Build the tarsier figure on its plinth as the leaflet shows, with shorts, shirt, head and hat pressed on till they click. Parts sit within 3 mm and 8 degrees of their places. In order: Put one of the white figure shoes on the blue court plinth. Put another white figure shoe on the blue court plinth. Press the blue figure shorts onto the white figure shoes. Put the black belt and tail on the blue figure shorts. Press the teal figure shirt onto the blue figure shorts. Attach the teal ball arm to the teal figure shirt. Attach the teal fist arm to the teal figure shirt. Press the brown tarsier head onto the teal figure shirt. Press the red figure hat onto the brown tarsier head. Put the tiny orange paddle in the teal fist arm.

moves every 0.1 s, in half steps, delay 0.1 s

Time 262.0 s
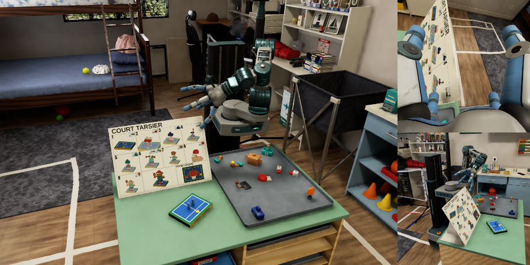C528 R495635560416554506528535589160t500407658i593500658m500593658r407500658e579582609

hold
R500496500
R500484500e500484500
R500468500e500466500
R500456500e500456500
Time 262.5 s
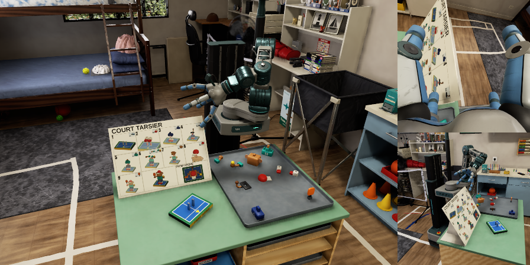C528 R495631560416554506528535589160t500407658i593500658m500593658r407500658e579578609

R500446500e500456502
R500448500e500458502
R500456500e500458500
R498460500e500458500
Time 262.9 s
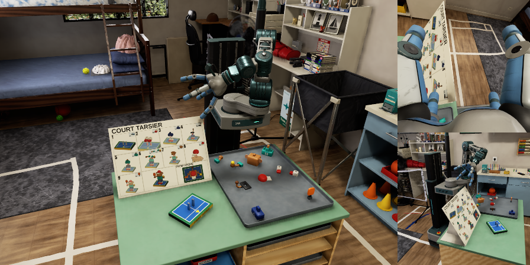C528 R495621560416554506528535589160t500407658i593500658m500593658r407500658e579569609

R498460500e500458500
R500458500e500458500
R500458500e500458500
R500466500e500458498
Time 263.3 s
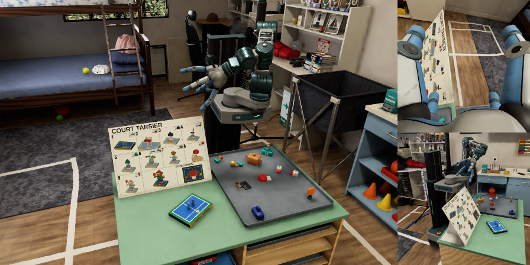C528 R495612560416554506528535589160t500407658i593500658m500593658r407500658e579560609

R500482500e500468496
hold
hold
R500498500
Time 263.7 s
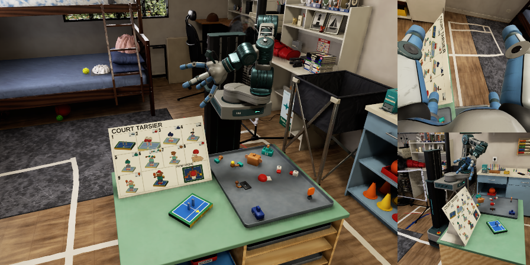C528 R495610560416554506528535589160t500407658i593500658m500593658r407500658e579556609

hold
hold
B496500500
B486500500
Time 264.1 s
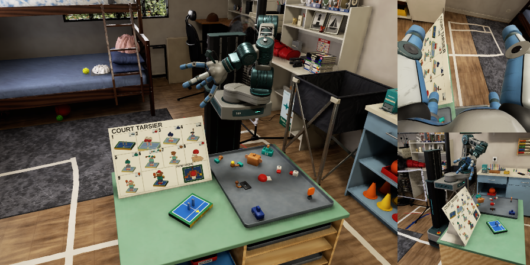C528 R495610560416554506528535589160t500407658i593500658m500593658r407500658e579556609

B471500499
B458500498
B449500498
B445500498
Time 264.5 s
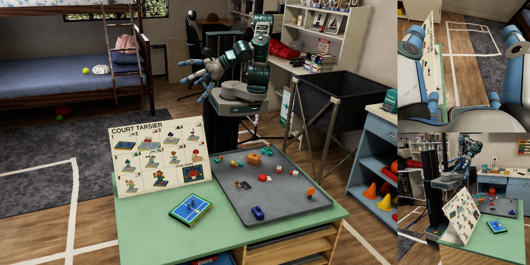C528 R491610577416554506529535589160t500407658i593500658m500593658r407500658e575556626

B445500498
B451500498
B460500498
B473500499
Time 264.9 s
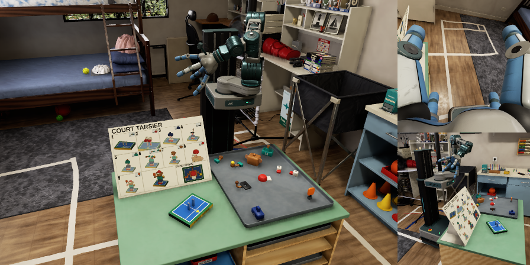C528 R486609599416554506529535589160t500407658i593500658m500593658r407500658e571556647

B488500499
B498500497
B501500492
B500500484
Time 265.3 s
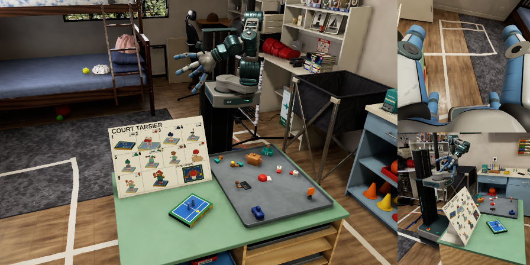C528 R484610602416554507530535589160t500407658i593500658m500593658r407500658e569556649

B500500477
R498500500 B500500470
B500500464
B500500458
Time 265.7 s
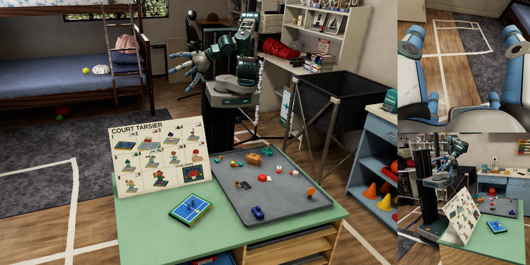C528 R475610608417554515538535586160t500407658i593500658m500593658r407500658e564556647

B500500452
B500500447
B500500442
R498500502 B500500438
